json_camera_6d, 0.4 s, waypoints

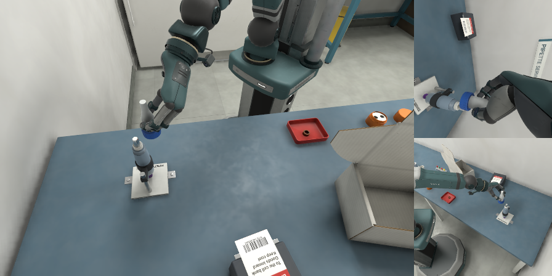R -120 -38 471, -68 56 46, 21 76 -61, 21, tips 15 27 124, 21 64 125, 4 62 126. Base. Camera 576, 0 -63 -78
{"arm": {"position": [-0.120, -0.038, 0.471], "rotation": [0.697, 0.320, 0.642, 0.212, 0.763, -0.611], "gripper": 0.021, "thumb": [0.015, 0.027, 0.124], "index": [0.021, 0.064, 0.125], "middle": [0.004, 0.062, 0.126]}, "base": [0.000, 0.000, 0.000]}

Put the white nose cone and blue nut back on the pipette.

{"arm": {"position": [-0.157, -0.030, 0.464], "rotation": [0.711, 0.337, 0.617, 0.168, 0.770, -0.615], "gripper": 0.006, "thumb": [0.016, 0.038, 0.122], "index": [0.021, 0.057, 0.123], "middle": [0.004, 0.059, 0.124]}, "base": [0.000, 0.000, 0.000]}
